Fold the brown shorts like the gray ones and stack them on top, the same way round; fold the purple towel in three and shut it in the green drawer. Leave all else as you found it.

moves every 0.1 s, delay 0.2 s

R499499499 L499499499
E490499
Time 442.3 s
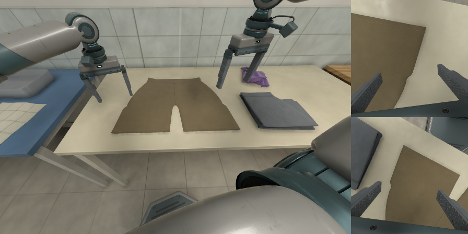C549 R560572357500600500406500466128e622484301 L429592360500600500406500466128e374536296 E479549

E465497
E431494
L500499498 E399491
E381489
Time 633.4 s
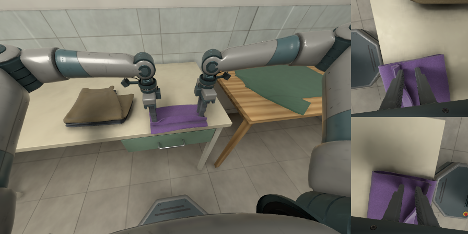C548 R532614355500600500512500401025e611527331 L473614348500600500487500599025e393536322 E492548

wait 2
R500500496501500499497 L500499496500501500497e501497500
R501500494501500499496 L500499494500501500496
R501499492 L501499491
R501499491500500500500 L501499490500500500497
R501499491 L501500489
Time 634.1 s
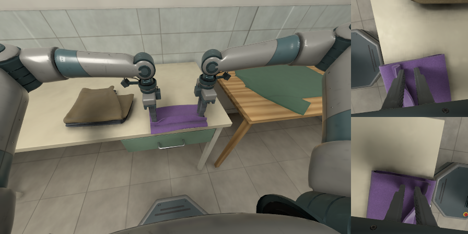C548 R532614354500600501513501401021e611527331 L473614347500600500488500599021e393535322 E492548

R501500490500500500495 L501500489
R501500489 L501500488
R501500489500500500496 L501499488500500499494
R501500488 L501499487
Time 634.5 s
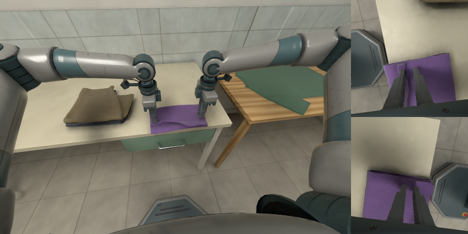C548 R532614351500600501513501401016e612527330 L474614344499600500488500599018e393535322 E492548

R501500487500500500497 L501500486500500499497
R501500486 L502501484500500500500
R501500485 L502501483
R500501486 L503501484
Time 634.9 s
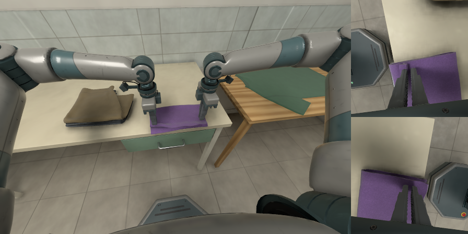C548 R533614348500600501513501401008e614527329 L474614340500600500488500599008e392535321 E492548

R499501489 L503501487
R496501492499500502500 L505501493501500498500
R493500496499500503503 L506500498501500496503
R489500499499500505503 L510500502501500495503
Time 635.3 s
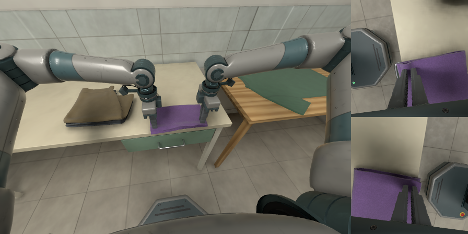C548 R533615344500600501512501401008e614528329 L475615336500600500488500599008e392535322 E492548

R486500500499500505497 L513500504501500494500
R483500501499500506500 L516500505501500494496
R481500501499500506500e496503504 L518500505501500494500
R480499500500500506500 L518499505501500494500
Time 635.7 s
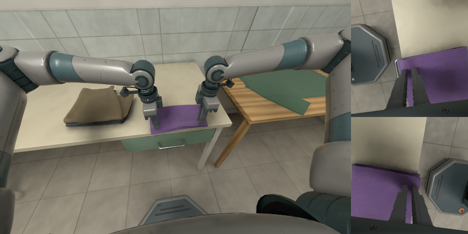C548 R530615344495600499513500401004e614529330 L478615337505600501488499599005e392537322 E492548

R480499499500500506500 L518499504501500494500
R480499498500500506500 L518499504501500493500
R480499498499500506500 L520499503501500493500
R480499498499500507500 L520499503501500493500e505506503
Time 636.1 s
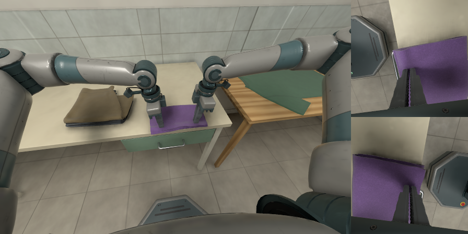C548 R523615344488599499512500401004e612530331 L485615339513599502488500599005e393540323 E492548

R480499497499500506500 L519499503501500494500
R482499497499500506500 L517499502501500494500
R485499497500500506500 L514499501501500494500
R489499496500500505500 L510499499
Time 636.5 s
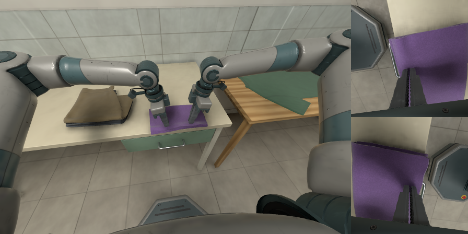C548 R517615344482598498512500401004e611532332 L491615340519598503488500599005e395541324 E492548

R493499494 L507499496500500497500
R496499489500500502500 L506499490500500498500
R498499484 L505499485
R500499483 L504499484
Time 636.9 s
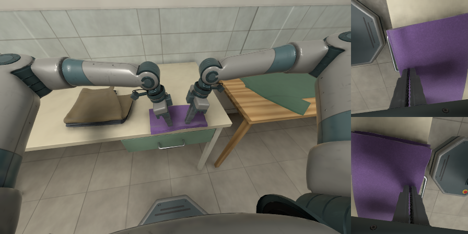C548 R514615343477597498513501401004e612533332 L494615339523597503488500599005e395543324 E492548

R501499485500500499500 L502499485
R502498488 L500498487500500501500
R503496490500499498500 L498496489500500502500
R505494492500500497500 L496494491500500503500
